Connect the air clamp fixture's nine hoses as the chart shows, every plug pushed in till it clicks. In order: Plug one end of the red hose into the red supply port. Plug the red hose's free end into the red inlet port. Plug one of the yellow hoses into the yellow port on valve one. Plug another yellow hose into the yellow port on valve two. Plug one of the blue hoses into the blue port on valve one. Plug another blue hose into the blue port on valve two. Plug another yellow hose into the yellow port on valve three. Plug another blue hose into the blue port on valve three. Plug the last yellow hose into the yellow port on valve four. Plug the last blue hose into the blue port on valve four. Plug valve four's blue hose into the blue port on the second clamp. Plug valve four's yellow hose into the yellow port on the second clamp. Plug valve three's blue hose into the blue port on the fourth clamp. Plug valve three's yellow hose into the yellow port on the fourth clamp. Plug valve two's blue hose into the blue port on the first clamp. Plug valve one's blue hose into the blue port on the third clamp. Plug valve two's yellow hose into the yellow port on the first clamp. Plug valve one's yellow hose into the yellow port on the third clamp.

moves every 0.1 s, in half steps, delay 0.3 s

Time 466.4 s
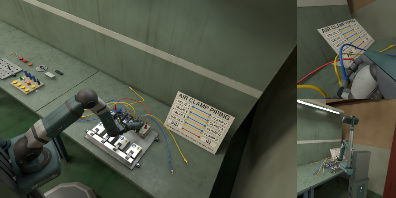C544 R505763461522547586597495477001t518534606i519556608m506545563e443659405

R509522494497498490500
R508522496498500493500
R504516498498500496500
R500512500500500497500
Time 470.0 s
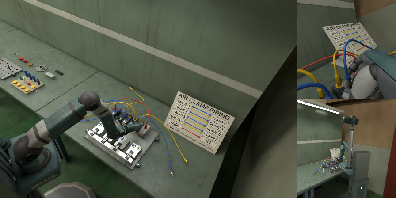C544 R506768461524553582597482483000t517535605i519555607m506545564e445664406

R500524500498500496500
R500528500
R500532500
R500536500498500503500
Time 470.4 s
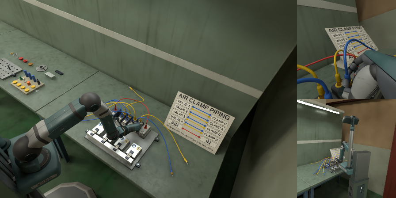C544 R506769461526552581596476485000t518535605i520555607m506545563e446666407

R503504502499500502500
R502502501
hold
R497506500
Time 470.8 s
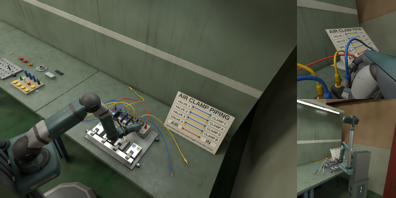C544 R506769461527552581596474485000t518535604i520555606m506545563e446667407

hold
hold
hold
R498504499499500502500
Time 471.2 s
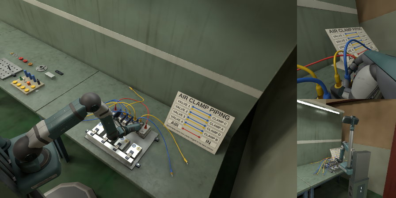C544 R506769461527552581596475485000t517535605i519555607m506545563e446666407

hold
R497504500499500502500
Rt503519489
hold
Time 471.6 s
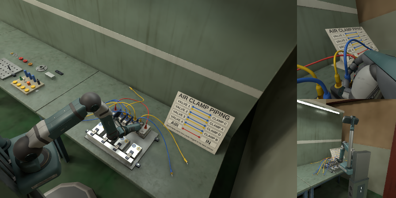C544 R506769460526552581596475485000t517535605i519555607m506545563e446666406

R500504500
hold
hold
R499506502494498501500
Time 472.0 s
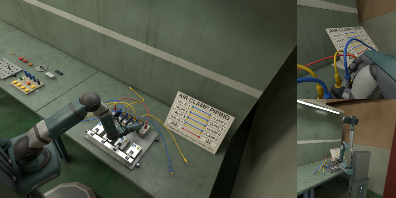C544 R506769461526553581596476485000t517536605i519555607m506545563e446666406

R499508504490496500500t504516491i503484489
R499512504490496500500t503514493i502486491
R499516504t502513494i502487492
R499516502t502511495i502488494
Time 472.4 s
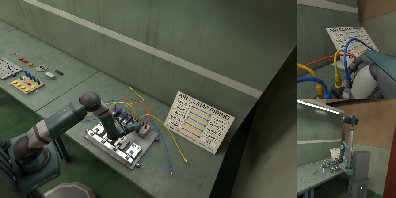C544 R506769461526555580596475486000t517536605i519555607m506545563e446666406

Ri502489495
R500514500498500503500t502510496
Rt501510496i502490495
R498516499499500502500
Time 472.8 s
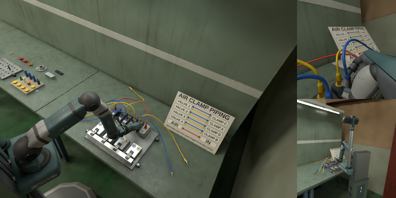C544 R506769461525557578596474488000t517535605i519555607m506545563e445665407

Ri502490496
Rt502509496
hold
hold
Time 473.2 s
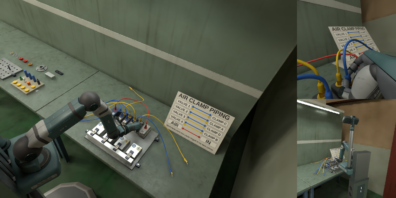C544 R506769461525557578596474489000t517535605i519555606m506545563e445665407

R502502501500500500500
hold
hold
hold
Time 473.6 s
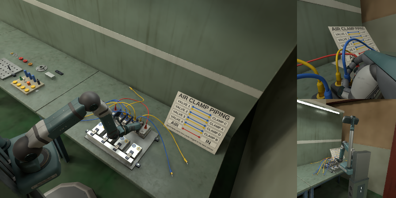C544 R506769461525558578596474489000t518535605i521555607m506545563e445665407

hold
hold
R500500500
hold
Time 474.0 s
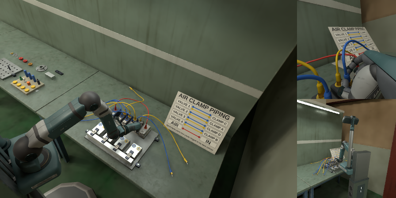C544 R506769461525557578596473489000t518535605i520556608m506545563e445665406

hold
hold
R500500500
hold
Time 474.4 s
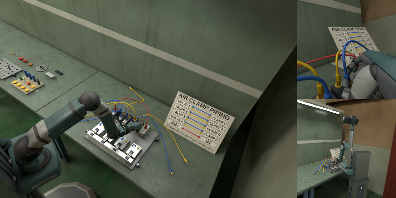C544 R506769461525557578596474489000t518535605i520556608m506545563e445664406

hold
hold
Rt501508496i500490493
Rt501504498i500495497
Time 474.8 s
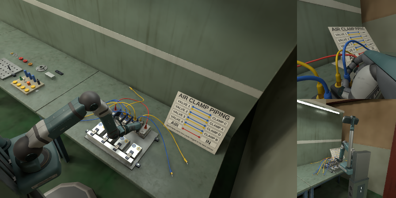C544 R506769461525558578596474489000t518535605i520556608m506545563e445664406

Rt500499500i501500500
Rt500497500i501502500
Rt500495501i501504500
Rt499490501i499511499m500499503
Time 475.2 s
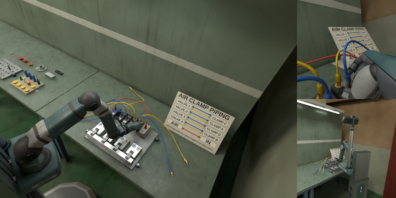C544 R506769461525557578596474489001t518535605i519556608m506545563e445664406

Rt499491502i498511500m500499507
Rt500495500i498507500m500499509
Rt500501500i498502500
Ri499499500m500500505
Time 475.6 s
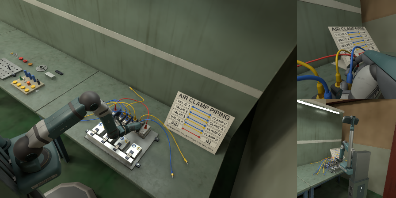C544 R506769461525558578596474489009t518529606i520562608m506544563e445664406

hold
hold
hold
R497508500504502505500
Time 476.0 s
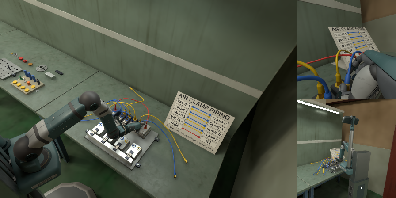C544 R506769461525557578596474489015t517526607i517568608m506543573e445664406

R496516499506504512500
R496514499509506514500
R497506498513506517500
R497502498513508517500
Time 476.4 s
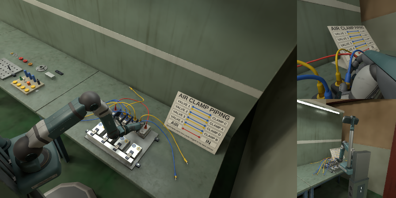C544 R506770461524557579596477487014t517526607i517568608m506543574e445665406

R500500497511506516500
R500500497509506512500
R498500499507504508500
hold
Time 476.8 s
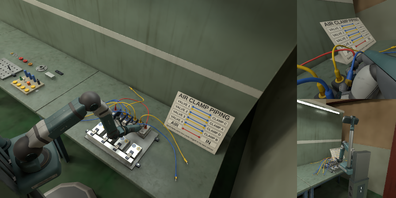C544 R505771461521553582598490481014t517526607i517567608m506543574e445665407

hold
hold
R501500498t500504500i500495500
hold
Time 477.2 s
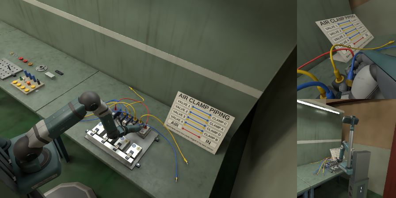C544 R505771461521550584598495479014t517526607i517567608m506543574e445665407

Ri500495500
Rt500500499i500498499
Rt500503498i501495497m500500498
Rt500506497i501493496m500500497
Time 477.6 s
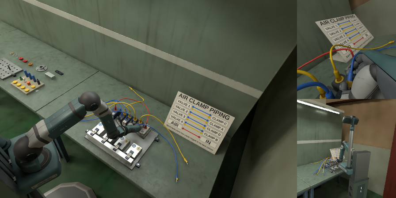C544 R505771461521550584598495479010t517529607i517564609m506543574e445665406

Rt500507498i501493497m500500497
Rt500506498i501494498m500500497
Rt500505498i501495498m500500497
Rt500505498i501495498m500500497
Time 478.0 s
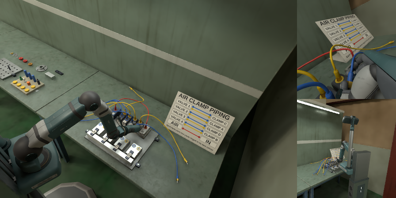C544 R505771461521550584598495479006t518531605i518561607m507543571e445665406

Rt500505499m500500497
Rt500505499i501496499m500500497
Rt500505499i501496499m500500497
Ri501496499m500501498
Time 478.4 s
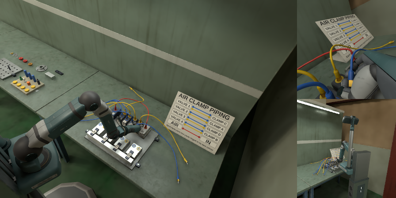C544 R505771461521550584598495479000t519535604i519557606m507543567e445665406

Rt499504498i500496499
Rt499504498i500496499m500501499
Rt500505498
Ri501496499
